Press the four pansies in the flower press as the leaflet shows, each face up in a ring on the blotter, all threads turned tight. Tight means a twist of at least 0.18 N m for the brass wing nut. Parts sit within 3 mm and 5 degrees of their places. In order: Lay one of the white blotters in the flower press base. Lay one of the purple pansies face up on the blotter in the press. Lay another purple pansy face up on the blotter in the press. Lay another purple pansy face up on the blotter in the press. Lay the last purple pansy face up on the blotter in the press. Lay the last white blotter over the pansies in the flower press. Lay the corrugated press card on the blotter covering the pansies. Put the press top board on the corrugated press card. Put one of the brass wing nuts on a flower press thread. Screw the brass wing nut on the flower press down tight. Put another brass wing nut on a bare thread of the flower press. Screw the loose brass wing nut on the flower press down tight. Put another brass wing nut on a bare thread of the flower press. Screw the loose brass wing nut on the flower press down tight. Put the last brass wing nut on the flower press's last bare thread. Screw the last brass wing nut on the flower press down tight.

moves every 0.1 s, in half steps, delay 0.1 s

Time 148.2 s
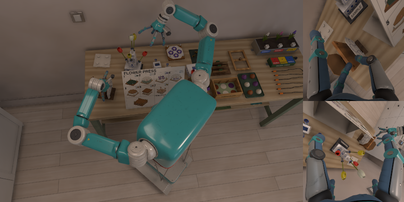C564 R504747478457585469411465528126t500417617i583500617m500583617r417500617e591735484 L431798421505587550599500490014t500514623i590500614m500486623r404500609e415763325

R499482502447574473500
R499482502446572470500
R500480504445572467500
R500480504447570464500e497488498
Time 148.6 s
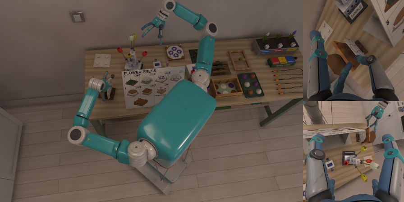C564 R503743479456580459438506578126t500417617i583500617m500583617r417500617e590733484 L431798421505587550599500490014t500514623i590500614m500486623r404500609e415763325

R500482504447568461500e498484496
R501480503445568460500
R501480503446566458500
R498480503445564455500
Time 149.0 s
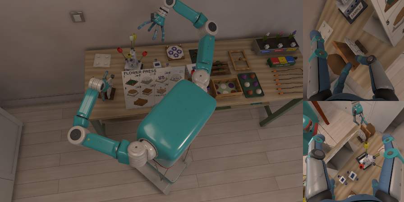C564 R503738480455573449499557582126t500417617i583500617m500583617r417500617e588730483 L431798421505587550599500490014t500514623i590500614m500486623r404500609e415763325

R498482503447560456500
R499480502460544466500
R499482502474528477500
R500488500487514487500
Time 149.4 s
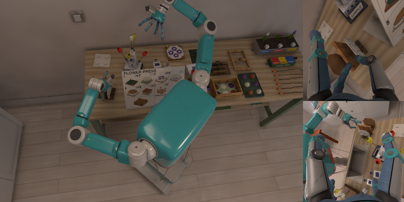C564 R502735480454567442538574556126t500417617i583500617m500583617r417500617e587729483 L431798421505587550599500490014t500514623i590500614m500486623r404500609e415763325

hold
hold
R503498499
hold
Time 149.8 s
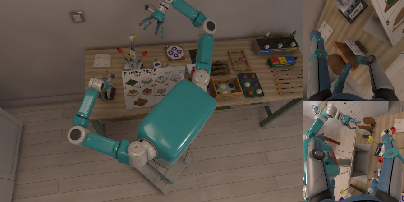C564 R502734480454567441542574552126t500417617i583500617m500583617r417500617e586729483 L431798421505587550599500490014t500514623i590500614m500486623r404500609e415763325

hold
L502520513
L503544525
L503556525501502498500
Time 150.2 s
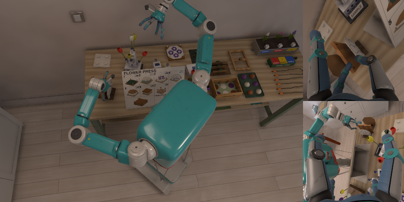C564 R502735480454567441542574552126t500417617i583500617m500583617r417500617e586729483 L432803424505587550599500490014t500514623i590500614m500486623r404500609e416765327

L504552521
L503544511501500498500
L503532502t500495500i506500495m500504500
L501518498m500505500
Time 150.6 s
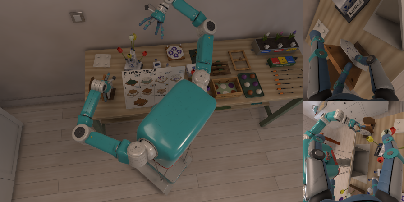C564 R502735481454567441542574552126t500417617i583500617m500583617r417500617e586729483 L432813427507586550599498489013t500513623i591500613m500487623r404500609e418771329

L501504498t500494500m500506500
Lt500494500i503500497m500506500
Lt500494500m500506500
Lt500498499m500503499
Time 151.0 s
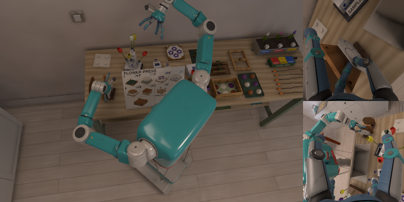C564 R502735481454567441542574552126t500417617i583500617m500583617r417500617e586729483 L432814427507586550599498489000t500506624i595500610m500492624r404500609e418772329

Lt500487491i500500499m500519486r502500502
Lt500477481i499500501m500533470r505500504
Lt500471473i497500503m500538458
Lt500472475i496500503m500537460r505500504
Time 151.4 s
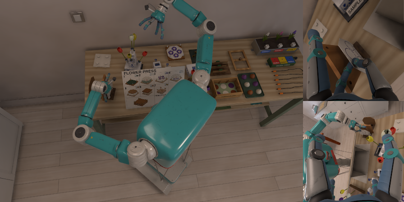C564 R502735481454567441542574552126t500417617i583500617m500583617r417500617e586729483 L432814427507586550599499489000t500504622i592500613m500495622r407500611e418771329

Lt500473476i495500504r505500504
Li495500503r505500504
Li496500503r506500504
R499498495 L501492498i497500502r506500504
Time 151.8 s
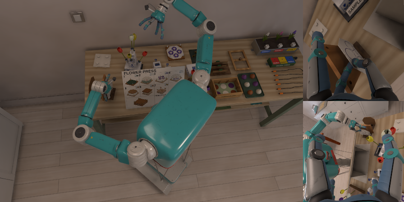C564 R502735481454567441542574552126t500417617i583500617m500583617r417500617e586729483 L432814427507586550599499489000t500503622i586500617m500495622r413500616e418771329

R482506475500502500500 L501468498i496500502r505500503
R463516452 L501438498i499500501r505500503
R446526430 L499416497501498498500i498500501
R437530418e475504503 L498404499502494497500
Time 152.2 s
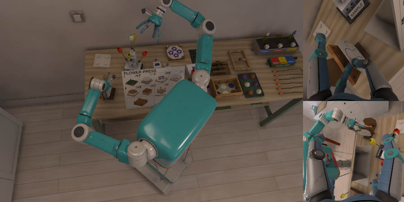C564 R496737474454567442543574551126t500417617i583500617m500583617r417500617e585729484 L432805427507586550599498489000t500503622i583500618m500495622r418500619e418768329

R444526427e473502502 L500390500503480490500
R460518446e476500502 L503378499508466484500i498500501r502500501
R482508473 L504372498511458478500
R496500491 L505370499511456474500
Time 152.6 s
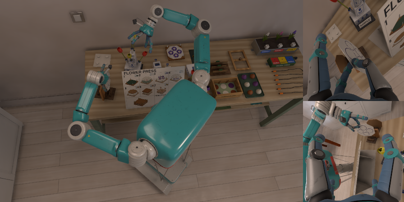C564 R485743460454567442543574552126t500417617i583500617m500583617r417500617e579730484 L432781427505583555599489507000t500503622i581500620m500495622r420500620e416757329

L514372499513456471500i498500501
L527378502513454471500
L560400508514454469500
L593428516515456467500
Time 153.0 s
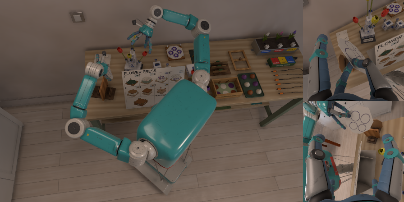C564 R485743460454567442543574551126t500417617i583500617m500583617r417500617e578730484 L436754428502576564586466538000t500503622i579500620m500495622r421500621e417745330

L614460520515458467500
L625484521513460466500
L626492524512464468500
L615488527512470472500
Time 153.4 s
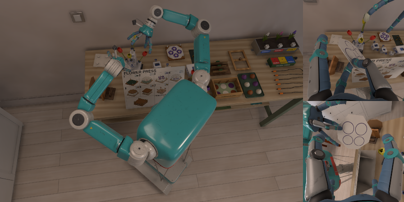C564 R485743460454567442543574551126t500417617i583500617m500583617r417500617e578730484 L461746433499569573560442555000t500503622i579500621m500495622r421500621e422740339

L583476529509482482500
L548468529505492491500
L520476517
L507490504
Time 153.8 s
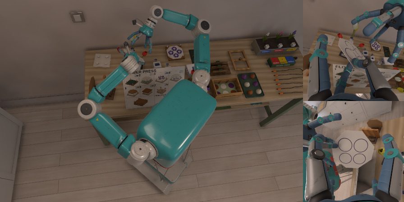C564 R485743460454567442543574551126t500417617i583500617m500583617r417500617e578730484 L477742439498565576547433558000t500503622i579500621m500495622r421500621e431735351

hold
hold
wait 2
R493510484500504500500i499500500m500498501
R484522469500506500500t500503502i494500503m500493504r506500503
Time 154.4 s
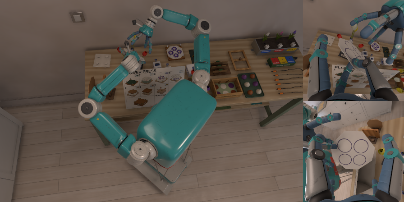C564 R485743460454567442543574551126t500417617i583500617m500583617r417500617e578730484 L477741439498565576547433558000t500503622i579500621m500495622r421500621e431735351

R480528463498506499500t500501501i499500501m500499500r501500501
R480528467t500502501i496500502m500495502r504500502
R483526474500502500500t500499500i502500500m500502499r499500500
R486520480t500503502i497500502m500497502r503500502
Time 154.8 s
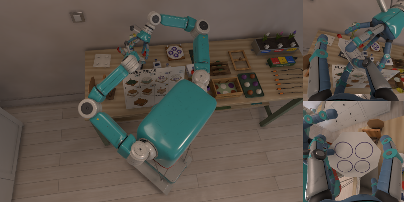C564 R481749453452567443545574549126t500419618i580500618m500579619r420500618e577731485 L477741439498565576547433558000t500503622i579500621m500495622r421500621e431735351

R494510487t500511505i490500504m500491504r510500504
Rt500504502i494500503m500495503r505500503
Rt500501501i498500501m500499501r501500501
Rt500500501i496500502m500498502r504500502
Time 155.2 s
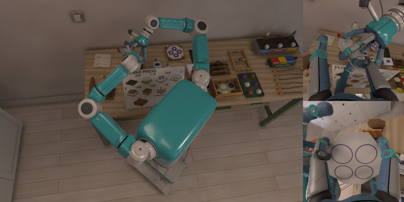C564 R478752450452567443545574549126t500426622i574500622m500574622r426500622e575732485 L477741439498565576547433558000t500503622i579500621m500495622r421500621e431735351

R501496498t500502502m500501500r503500502
Rt500505501m500501499r504500501
Rt500502501i495500502m500496502r504500502
Rt500504501i490500503m500489504r511500503
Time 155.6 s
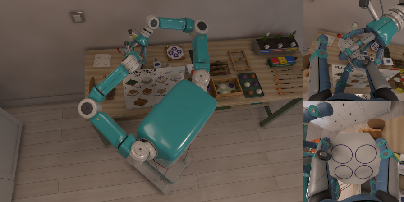C564 R478752450452567443545574549126t500428623i573500622m500575622r427500622e575732485 L477741439498565576547433558000t500503622i579500621m500495622r421500621e431735351

Rt500505502i488500504m500488505r512500504
hold
Rm500490503
hold
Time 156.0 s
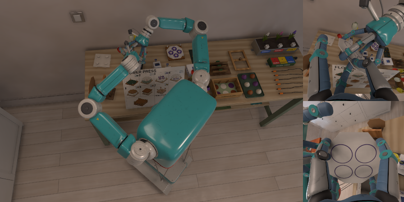C564 R478752450452567443545574549126t500428623i572500623m500573623r428500623e575732485 L477741439498565576547433558000t500503622i579500621m500495622r421500621e431735351

Rm500491503
hold
hold
hold
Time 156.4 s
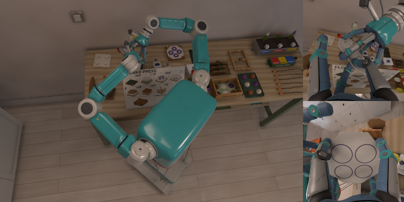C564 R478752450452567443545574549126t500428623i572500623m500573623r428500623e575732485 L477741439498565576547433558000t500503622i579500621m500495622r421500621e431735351

hold
hold
hold
Lt500485490m500523483
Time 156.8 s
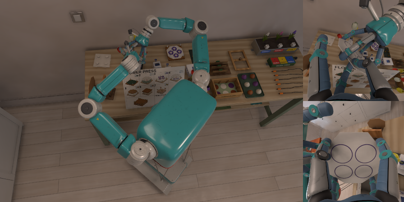C564 R478752450452567443545574549126t500428623i572500623m500573623r428500623e575732485 L477741439498565576547433558000t500503622i579500621m500495622r421500621e431735351

Lt500501500m500501500
R502496497 Lt500501500m500499500
Lt500502500m500498500
Lt500503499m500497499
